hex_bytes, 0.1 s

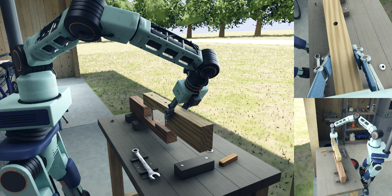R 97 311 811, -26 76 59, 91 0 41, 49. Base. Camera 492, -1 29 96, 100 4 0

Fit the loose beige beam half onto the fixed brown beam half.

7E980381F800800800B6A800800800
